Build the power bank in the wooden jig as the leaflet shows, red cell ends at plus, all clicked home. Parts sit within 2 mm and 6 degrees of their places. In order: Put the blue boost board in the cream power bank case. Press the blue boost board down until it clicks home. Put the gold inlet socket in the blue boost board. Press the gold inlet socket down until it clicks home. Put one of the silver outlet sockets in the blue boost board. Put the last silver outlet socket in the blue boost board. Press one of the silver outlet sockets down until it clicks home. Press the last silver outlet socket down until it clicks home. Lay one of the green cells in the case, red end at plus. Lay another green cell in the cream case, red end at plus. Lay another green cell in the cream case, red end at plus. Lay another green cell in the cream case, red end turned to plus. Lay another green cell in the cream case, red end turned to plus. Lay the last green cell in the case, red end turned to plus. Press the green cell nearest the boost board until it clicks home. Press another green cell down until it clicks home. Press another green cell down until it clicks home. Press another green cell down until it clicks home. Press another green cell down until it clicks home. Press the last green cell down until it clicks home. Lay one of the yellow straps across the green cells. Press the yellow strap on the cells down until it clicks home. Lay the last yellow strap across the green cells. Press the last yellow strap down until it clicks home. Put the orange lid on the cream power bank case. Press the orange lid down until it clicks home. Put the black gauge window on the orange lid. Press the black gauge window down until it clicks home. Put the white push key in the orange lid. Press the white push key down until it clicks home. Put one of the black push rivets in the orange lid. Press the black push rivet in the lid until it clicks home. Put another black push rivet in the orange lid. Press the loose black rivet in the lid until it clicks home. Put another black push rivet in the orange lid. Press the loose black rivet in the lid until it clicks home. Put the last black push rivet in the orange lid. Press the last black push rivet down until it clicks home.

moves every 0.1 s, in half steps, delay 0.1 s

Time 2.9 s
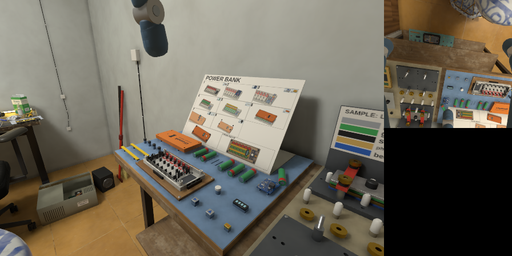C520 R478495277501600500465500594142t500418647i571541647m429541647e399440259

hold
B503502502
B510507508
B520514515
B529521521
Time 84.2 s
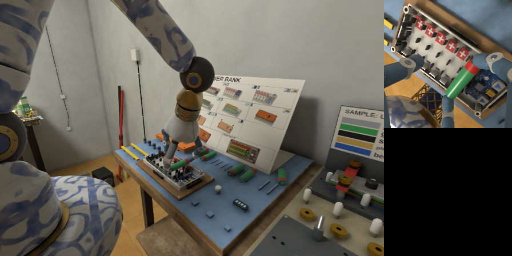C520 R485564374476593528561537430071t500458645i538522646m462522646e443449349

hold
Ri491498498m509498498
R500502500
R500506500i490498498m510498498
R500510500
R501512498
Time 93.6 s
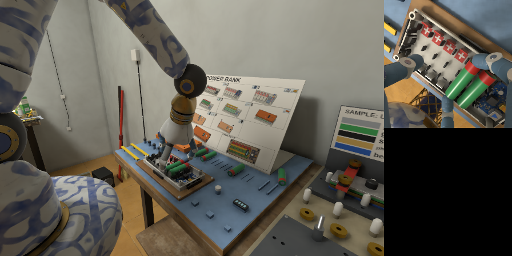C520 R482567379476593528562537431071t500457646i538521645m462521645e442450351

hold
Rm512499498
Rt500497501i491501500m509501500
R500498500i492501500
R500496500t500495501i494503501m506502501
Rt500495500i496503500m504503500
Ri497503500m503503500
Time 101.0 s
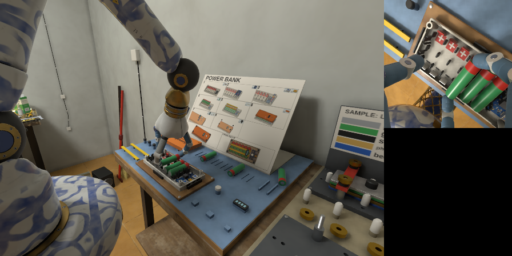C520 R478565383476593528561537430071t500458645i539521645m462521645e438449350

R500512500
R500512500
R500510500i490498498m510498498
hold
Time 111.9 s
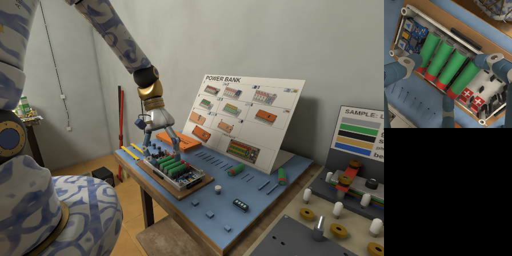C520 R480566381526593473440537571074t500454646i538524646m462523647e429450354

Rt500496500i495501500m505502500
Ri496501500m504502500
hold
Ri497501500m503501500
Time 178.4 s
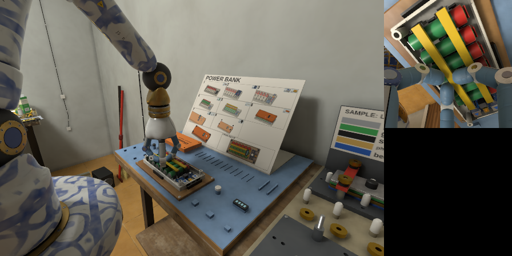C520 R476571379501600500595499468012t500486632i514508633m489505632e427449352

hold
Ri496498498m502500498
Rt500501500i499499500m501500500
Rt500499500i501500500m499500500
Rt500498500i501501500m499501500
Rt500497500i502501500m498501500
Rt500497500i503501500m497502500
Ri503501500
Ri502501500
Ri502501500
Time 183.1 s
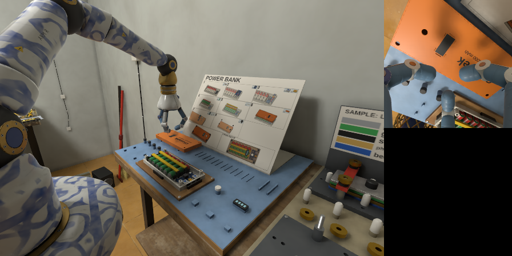C520 R476564434501600499571499430037t500473633i523513633m477513633e422473380

R501520527t500481512i517509511m484509511
R500516509503502499500t500480507i516509506m484509506
Rt500480502i516509502m484509501
Rt500486500i512507500m488507500
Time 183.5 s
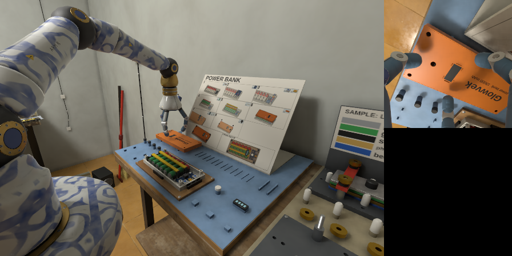C520 R476567442501600500566499425088t500448647i545526647m455526647e424479384

R500498500502500501500
hold
hold
R501500498
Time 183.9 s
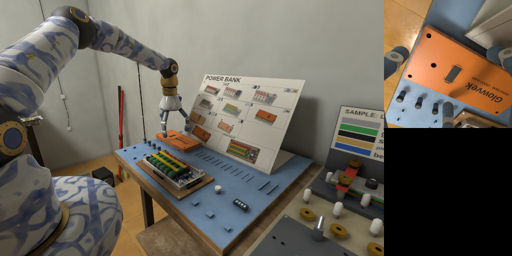C520 R476567442501600501566500425109t500437647i554531646m446531646e424479384

hold
R496510498
R493522497500498500500
R494528495
R495524496
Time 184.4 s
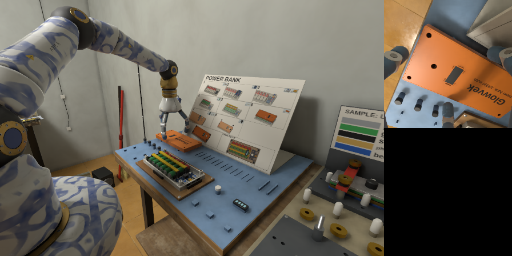C520 R475570442501600501566500425109t500437647i554531646m446531646e424480384

R497514497
R498506499
hold
Rt500505500i497499500m502499500
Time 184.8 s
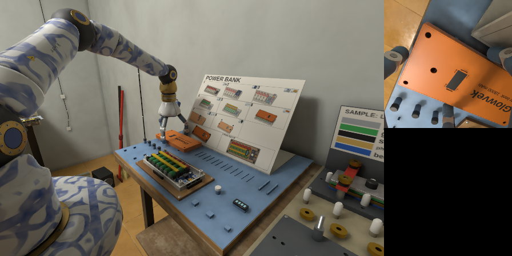C520 R475573441501600501566500425109t500437647i554531646m446531646e423480385

Rt500508500i495497500m505497500
Rt500507500
Rt500503500i495497500m505497500
Rt500499500i496498501
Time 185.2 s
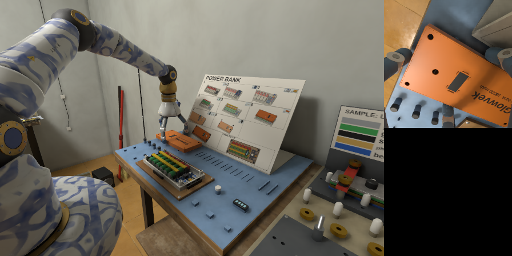C520 R475573441501600501566500425102t500442647i552530646m449530646e423480385

Rt500503501i491495501m509495501
Rt500509500i486492500m514492500
Rt500510500i486492500m514493500
hold
Ri486493500
hold
Rm514493500
hold
R500498500
R500494500
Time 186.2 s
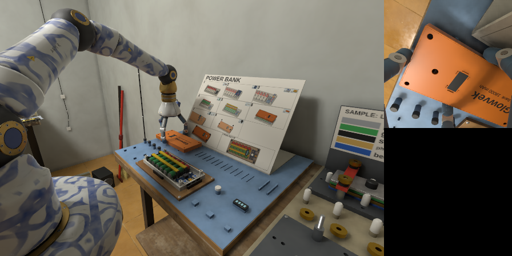C520 R475573441501600501566500425099t500443647i551528647m450528647e423480385

R500488500
R500468500
R499448497500498500500
R495444478500480500500
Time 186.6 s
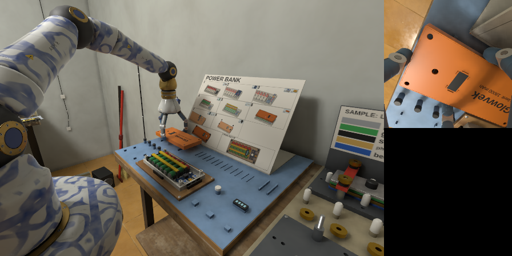C520 R475566441501600501567500426099t500443647i551528647m450528647e423477383

R492452455498458499500
R491470432498440499500e485440454
R490488419498428499500e491440448
R488498414498420499500e500440441
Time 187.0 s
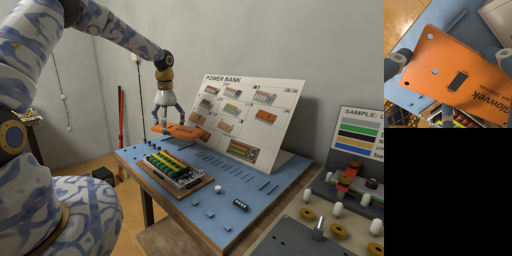C520 R473560428501600501591499458099t500443647i551528647m450528647e421465373

R487500411497418501500e506442437
R487500411497420501500e509446436
R486500413497420501500
R490498415498420499500
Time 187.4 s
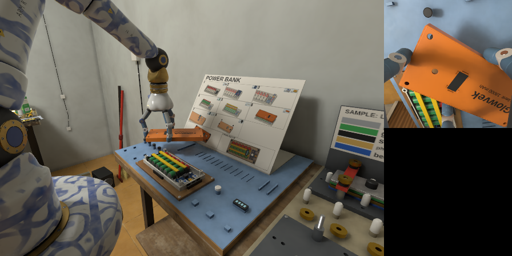C520 R470560409501600501598499518099t500443647i551528647m450528647e423453359

R494498414498418499500
R503500420497414501500
R515500428497412501500
R526498437497410501500
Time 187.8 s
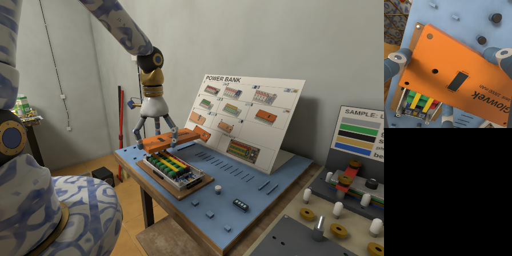C520 R470560392501600501568499573099t500442647i551528647m450528647e428445345

R534498443498408499500
R542500449498406499500
R545500452498406499500
R546498455498406499500e519498487
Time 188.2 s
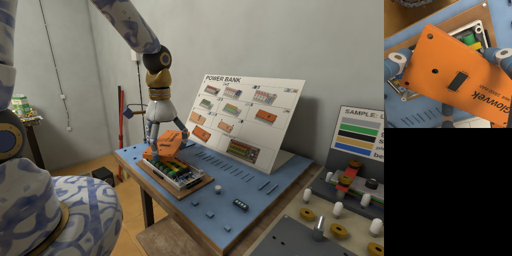C520 R479560381501600501506499600099t500443647i551528647m450528647e434443338

R547498453498408499500e517500490
R546502457498414499500
R539508462500422500500
R527520475500446500500
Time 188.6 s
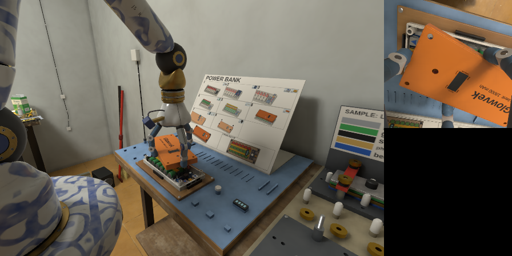C520 R488560371501600501445500583099t500443647i551528647m450528647e438444336

R513530486498472499500
R504522495
R501508498500498500500
hold
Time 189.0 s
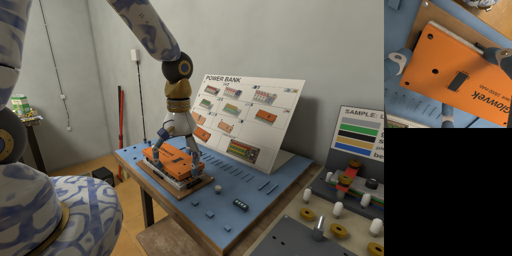C520 R490565370501600500434501575099t500443647i551528647m450528647e441445339

hold
hold
R500502500
R503508499
R503510499
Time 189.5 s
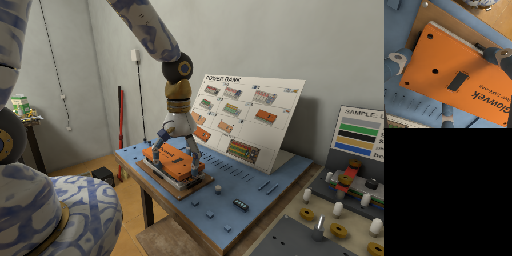C520 R490566369501600500435500576099t500443647i551528647m450528647e441445339

R501510498
R499510497
R500510500
R500510500
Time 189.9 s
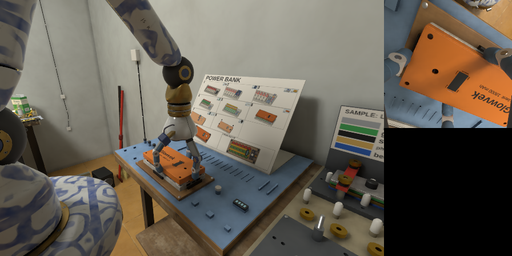C520 R490568369501600500434500576099t500443647i551528647m450528647e442446341

R500508500
hold
R500500500
hold
hold
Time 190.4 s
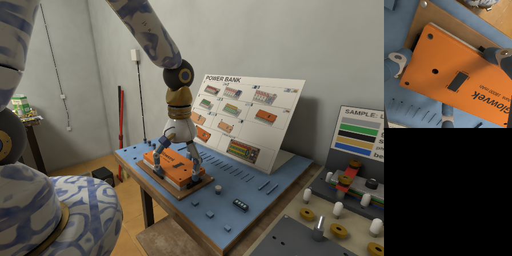C520 R490569369501600500434500576099t500442647i551528647m450528647e443446341

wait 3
Rt500508500i487494500m512494500
R500500500501500498500t500503500i494497500m505497500
Rt500499500i501500500m499500500
Rt500499500i501501500m499501500
Rt500498500i501501500m499501500
Rt500498500i502501500m498501500
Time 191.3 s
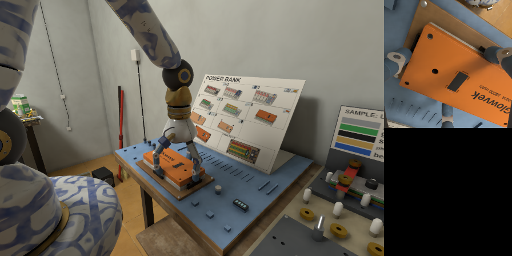C520 R490569369501600501434500575104t500440647i553529647m448529647e443446341

Rt500496500i503502500m497502500
Ri503502500m497502500
Ri502502500
hold
Ri500501500m500501500
Rm500501500
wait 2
R500488500
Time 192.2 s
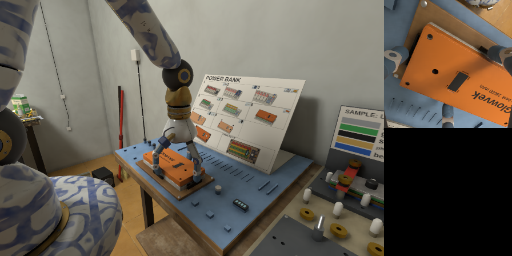C520 R490569369501600501434500576111t500437647i555531647m445531647e443446341

R498476499t500503500i497499500m502499500
R497474501t500508500i493496500m507496500
R495478506501498503500t500511500i489494500m510494500
R486484518503500503500t500509500i489494500m510494500
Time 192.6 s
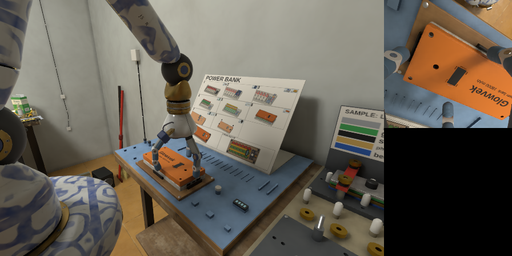C520 R490565370501600501434500575102t500442647i551530647m449529647e441444338

R478488525506500505500t500506500i490494500m510494500
R470492533508500508500t500504500i496498500m504498500
R468496536508500508500t500504500i496498500m504498500
R468498538508500508500t500506500m503499500
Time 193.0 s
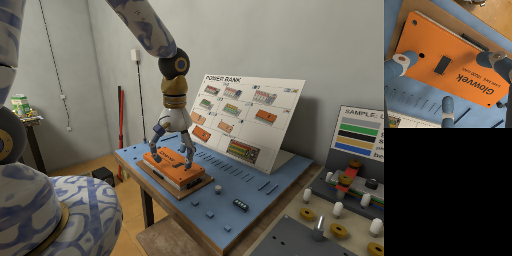C520 R486562374498600504434495575082t500449647i542524647m458524647e440444337

R469498534508500508500t500507499i484491497m516491497
R472498529508500506500t500501500i499499500m502499500
R475500526508500506500t500501500
R479500522506500505500t500499500
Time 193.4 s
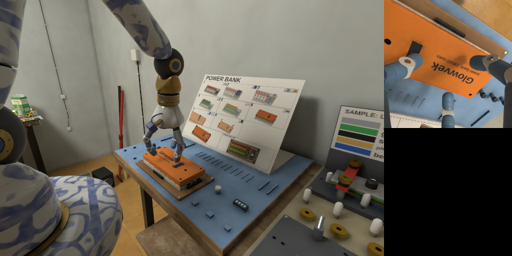C520 R478562383492599511435487575066t500455647i534520646m466520646e439444337

R486502518505500504500
R490504513
R494506508
R497510503
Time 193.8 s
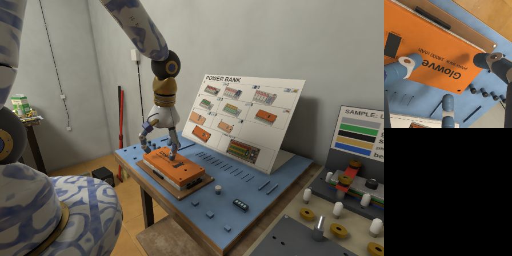C520 R475563387490599513435484574074t500455646i539522647m462522647e439444338

R498514499
R500516500
R500522500501500503500
hold
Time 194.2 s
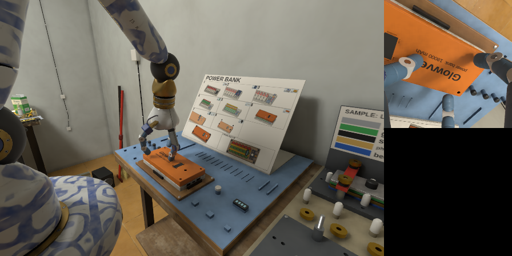C520 R475564387491599512435485574072t500457645i539522647m461522647e440445340

R497518503t500497502
Rt500495503
R497516503
R497514503t500494503
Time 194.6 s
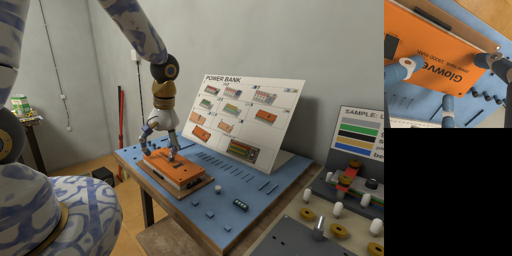C520 R475565386492599511435486575072t500458645i539522647m461522647e439445340

R497502503t500494503
R500490500t500500498i498499498m502498497
R519490482503506503500t500507492i493496492m507496491
R542492460499512502500t500512488i489494487m511494487
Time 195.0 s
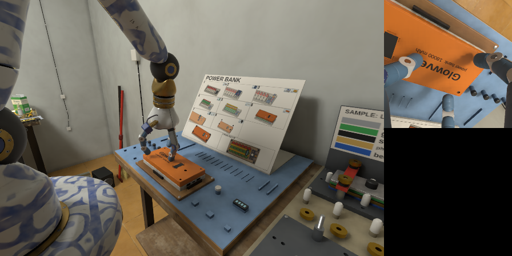C520 R476563386490599512435485575071t500456646i538522646m463521645e440445338

R562500440496518500500t500512489i490494488m510494489
R576510429494522499500t500510493i490495493m509495494e523506503
R580514424493524497500i495497498m503498498
R582514425491526496500i497498499m503498499
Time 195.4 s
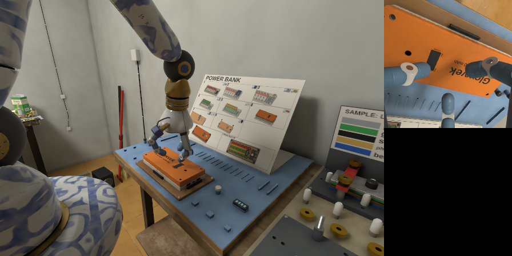C520 R490564373492599510447487584043t500471633i525515633m475515633e444446338

R583514423491526496500t500503499i497498499m503498499
R583516423492524494500t500498502i495497498m505497498
R582514425492524494500t500506498i483490491m517490491
R579514426492524494500t500503499i497498499m503498499
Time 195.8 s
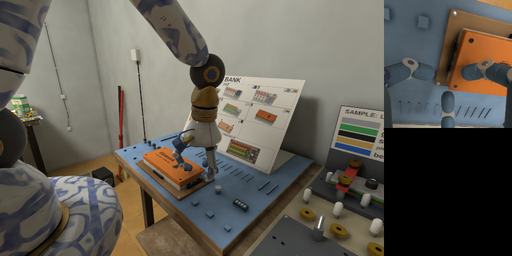C520 R507568356496600505463494593035t500472634i521512632m479512632e454449339

R574514432494524495500t500513493i489494493m511494493e543522511
R564514439494520495500t500500501i508505505m492505505e539522511
R546514457495514496500i507504504e532518508
R527514473497508497500t500494503
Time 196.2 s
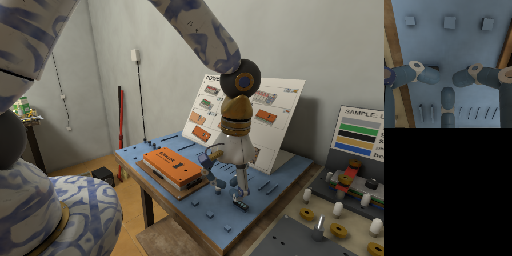C520 R522570342499600501478499598020t500480631i515508629m485509629e463454341

R514508489499504497500m496502502
hold
R500500500
hold
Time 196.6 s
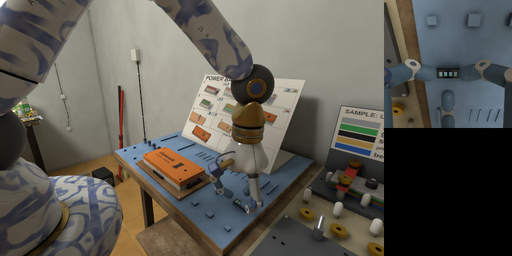C520 R525572339501600501481500598032t500475632i521512632m479512633e464455341

R500502500
R498510499
R498518499
R500522500
R500520500
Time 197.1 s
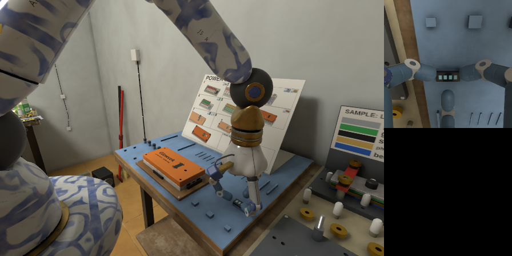C520 R525574339501600501481500598032t500475632i521512632m479512633e465456341

hold
hold
R500500500
Rt500506500i496498500m505498500
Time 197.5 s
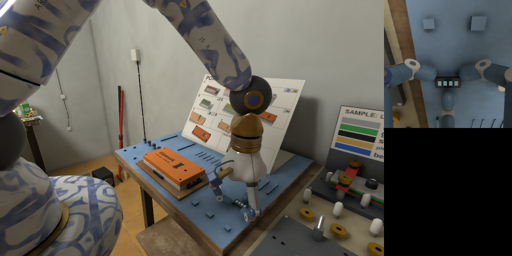C520 R525577339501600501481500598032t500475632i521512632m479512633e467457342

hold
Ri496498500m505497500
Rt500503500i496497500m504497500
Rt500499500i499499499m501499499
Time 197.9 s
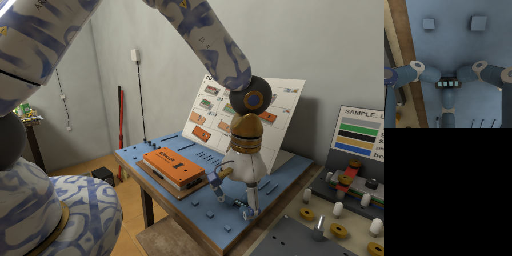C520 R525577339501600501481500598022t500481633i517510633m484510633e467457342

Rt500500499i497498498m503498498
hold
Rt500502499i496499498m504498498
hold
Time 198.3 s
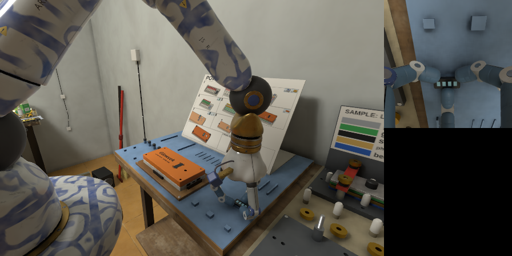C520 R525577339501600501481500598022t500481632i517509632m484509632e467457342

hold
R500494500
R499488502498502499500
R490476507498510499500
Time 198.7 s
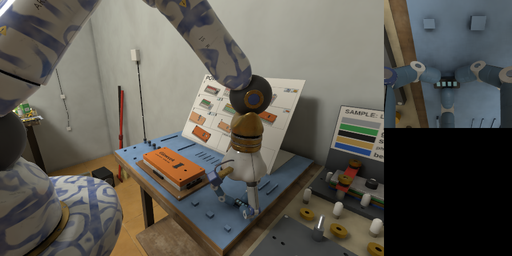C520 R525576339501600500481500598021t500481632i517509632m484509632e467457342

R479466517500522500500
R461470533500544500500
R446482548500566500500
R438488556500576500500
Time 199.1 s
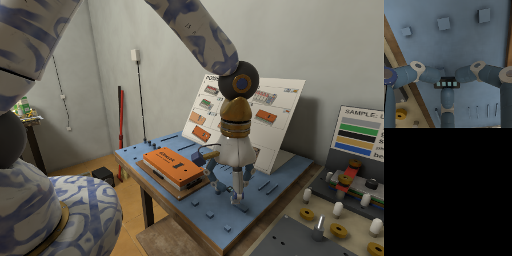C520 R517570346501600500513500599021t500481632i517509632m484509632e456452344

R436490555500578500500e439490530
R435490557502578501500e438492527
R435490558502578501500e437492522
R435488557500578500500
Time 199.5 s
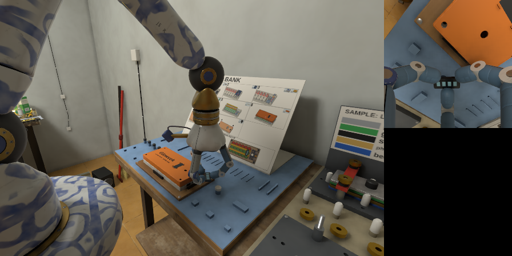C520 R503568359502600500565499576021t500481632i517509632m484509632e443450350

R436488555500578500500
R440490552502574501500
R447494544502564501500
R463502534502546501500
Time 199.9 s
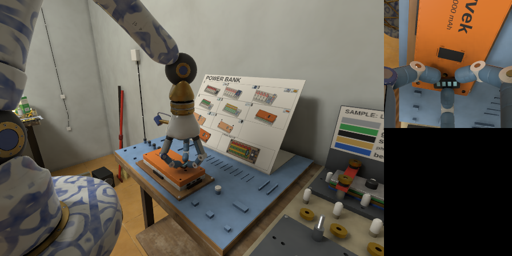C520 R490566370502600500595498532021t500481632i517509632m484509632e431449352

R478510521500530500500
R490508509500514500500
R497502503
R500500500502500501500
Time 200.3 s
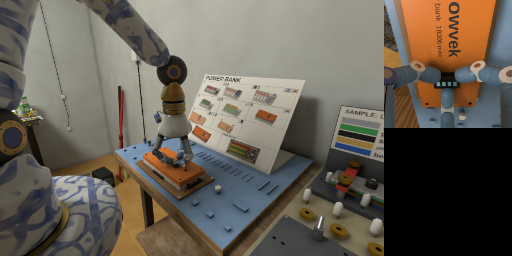C520 R487567373502600500598498519021t500481632i517509632m484509632e428450354

hold
hold
R500500500499500502500
R501502503498504504500
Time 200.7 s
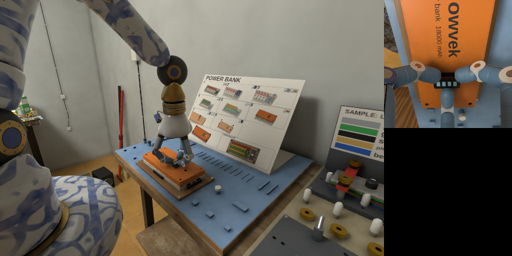C520 R487567373501600500598499519021t500481632i517509632m484509632e429450354

R503506503500506504500e503510517
R503508503m505499498
R502510501
R500508500
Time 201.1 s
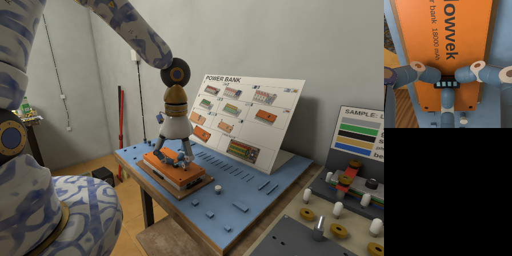C520 R487569373499600500599501516021t500481632i517509632m484509632e430452357

R500504500m504499498
R500502500
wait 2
Ri498500500m503499499
Rt500501500i499500500m501500500
Rt500499500i501500500m499500500
Rt500498500i502501500m499501500
Rt500497500m498501500
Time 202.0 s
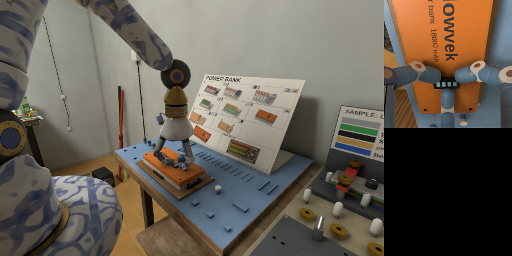C520 R488569373499600500599501516021t500481632i517508632m483509632e430452357

Ri502502500
Rt500497501i502502501
Rm499501500
Ri501500500
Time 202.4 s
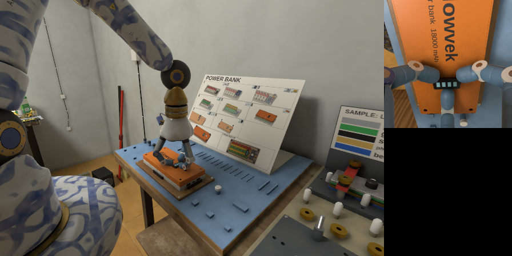C520 R488569373499600500599501516027t500479632i519510632m481510632e430452358

Rt500498501
hold
Rt500498501
hold
R500498500t500501500
R500490500
R500484500t500504500i497500501m503498500
R501488498t500505500i496499501m504498500
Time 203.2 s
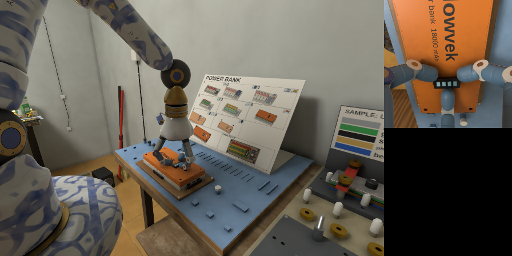C520 R488569373499600500599501516027t500478632i519510632m481511632e430452357

hold
R502500496t500504500i496498500m504498500
R502500496499502497500t500503500i496498500m504498500
R502500496t500503500i496498500m504498500
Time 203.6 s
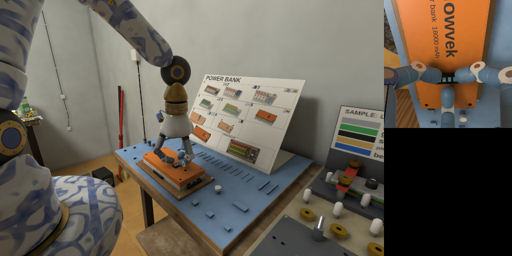C520 R488567373499600500599501516018t500483632i515509633m486508632e429451356

Rt500504500i496498500m504498500
R501500498t500504500i496497500m504498500
R502500496t500504500i496497500m504498500
Rt500504500i496497500m504498500
